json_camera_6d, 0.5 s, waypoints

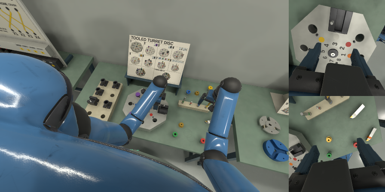R 373 55 749, 3 44 90, 88 41 -23, 94. L 82 45 858, 0 52 86, -24 83 -50, 74. Base. Head 28 58. Camera 1742, 0 -53 -85
{"right": {"position": [0.373, 0.055, 0.749], "rotation": [0.474, -0.798, 0.373, 0.880, 0.414, -0.234], "gripper": 0.094}, "left": {"position": [0.082, 0.045, 0.858], "rotation": [0.971, 0.204, -0.125, -0.239, 0.831, -0.502], "gripper": 0.074}, "base": [0.000, 0.000, 0.000], "head": [0.497, 1.016]}

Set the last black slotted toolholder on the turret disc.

{"right": {"position": [0.372, 0.055, 0.749], "rotation": [0.474, -0.798, 0.372, 0.880, 0.414, -0.235], "gripper": 0.094}, "left": {"position": [-0.110, 0.026, 0.889], "rotation": [0.971, 0.206, -0.121, -0.239, 0.825, -0.512], "gripper": 0.077}, "base": [0.000, 0.000, 0.000], "head": [0.497, 1.016]}
